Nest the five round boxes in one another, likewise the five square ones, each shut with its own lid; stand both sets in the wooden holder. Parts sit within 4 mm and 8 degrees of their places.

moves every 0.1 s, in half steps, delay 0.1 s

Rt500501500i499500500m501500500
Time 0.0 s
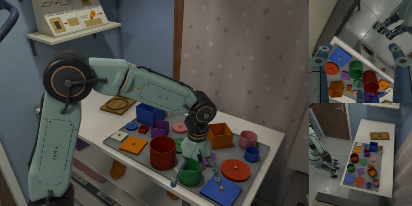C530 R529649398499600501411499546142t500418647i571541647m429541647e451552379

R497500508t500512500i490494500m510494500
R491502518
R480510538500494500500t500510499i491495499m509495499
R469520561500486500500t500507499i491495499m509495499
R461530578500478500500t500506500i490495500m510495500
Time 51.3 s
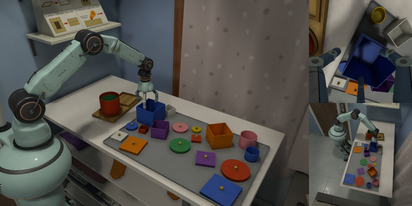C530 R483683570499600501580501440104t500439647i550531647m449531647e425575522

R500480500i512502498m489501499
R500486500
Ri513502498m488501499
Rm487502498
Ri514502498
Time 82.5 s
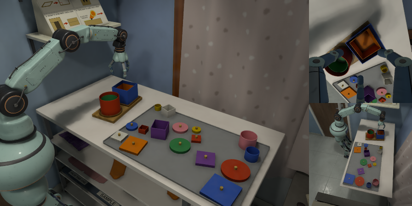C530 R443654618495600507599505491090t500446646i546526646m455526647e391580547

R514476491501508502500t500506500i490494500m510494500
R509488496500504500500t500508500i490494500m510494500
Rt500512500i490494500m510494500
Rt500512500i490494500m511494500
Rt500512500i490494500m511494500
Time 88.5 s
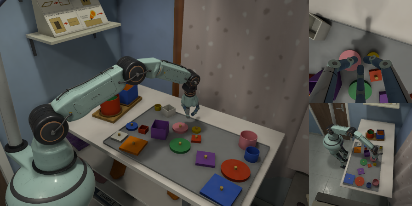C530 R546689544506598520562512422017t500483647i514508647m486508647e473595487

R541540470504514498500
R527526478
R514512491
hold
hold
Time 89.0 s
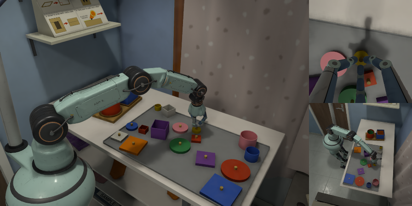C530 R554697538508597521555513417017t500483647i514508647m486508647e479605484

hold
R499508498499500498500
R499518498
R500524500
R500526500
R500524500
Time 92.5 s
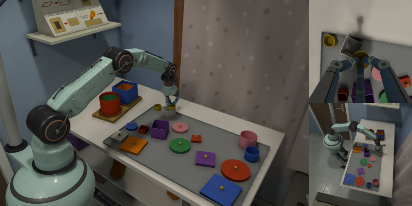C530 R517685573510598520555511417008t500488646i511506646m490505645e458588501

R427518565
R436526556
R455528541
R475522523
R491512509500500500500
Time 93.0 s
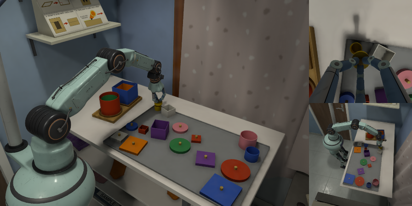C530 R499689589510598520555511417008t500488646i511506646m490505645e449593510

R499502503
hold
hold
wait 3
Rm514494492
hold
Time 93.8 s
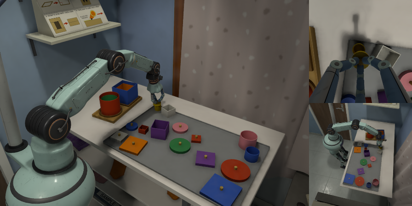C530 R498691590510598520555511417008t500488646i511506646m490505645e449594511

hold
R502500510
R506504522498500501500
R506512528496500502500
R506518528495500503500
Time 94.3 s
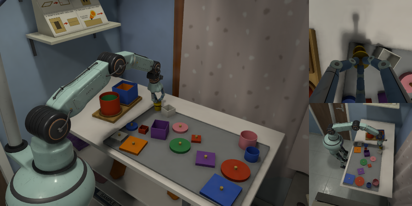C530 R499691593509598519555511417008t500488646i511506646m491506645e449598512

R504522518
R503522505
R501520502
R500520500
R500520500
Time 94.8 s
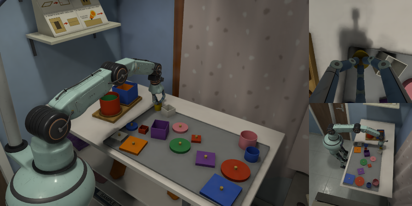C530 R500697596508598517555509417008t500488646i511506646m491506645e450610515

R500518500
R500520500
R500520500
hold
hold
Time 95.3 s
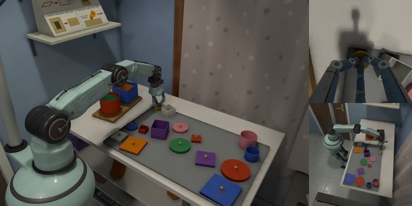C530 R500700597509598517555510417008t500488646i511506646m491505644e450612516

hold
R502502499
R502490499
R503468496
R505446491
R514432478498500501500
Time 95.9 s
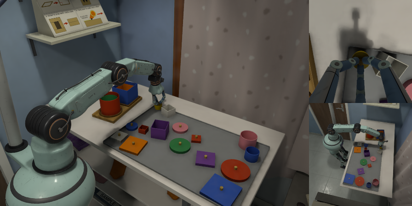C530 R500696596508598517555510417008t500488646i511506646m491506645e450610515

R524432462496500502500
R536446445495500503500
R545464435495500503500
R548482433
R543494440496500502500
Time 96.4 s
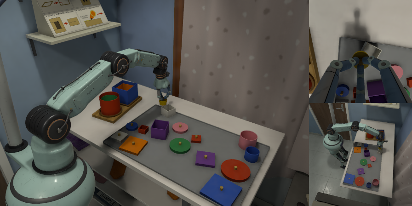C530 R509682583507599514555508417008t500488646i511506646m491506645e453596509

R529500458i483492490m514493492
R518500476
R507500488
hold
hold
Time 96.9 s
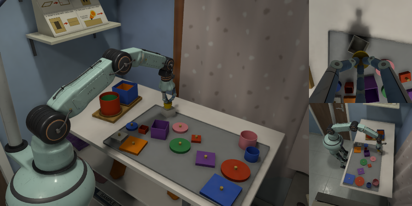C530 R515681574506599513555507417008t500489646i511507646m490506645e457592504

hold
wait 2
B500498500
B500495500
B500491500
B500487500
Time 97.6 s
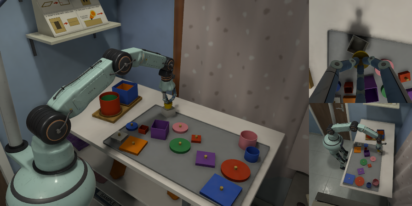C530 R516681574506599512555507417008t500489646i511507646m490506645e458592503

B501484500
B501481500
B501478500
B500475500
B500472500
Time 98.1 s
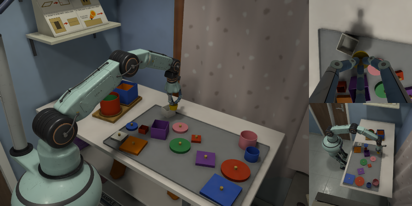C530 R524681568506599512555507417008t500489646i511507646m490506645e465592498

R502500499i484491490m515493491 B501470500
B501468500
B501466500
B501464500
B501464500
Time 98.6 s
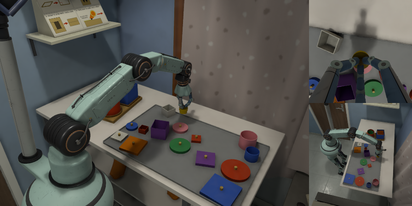C530 R538681558506599512555507417008t500489646i511507646m490506645e479592488

B501463500
B501462500
B501461500
B501462500
B501462500
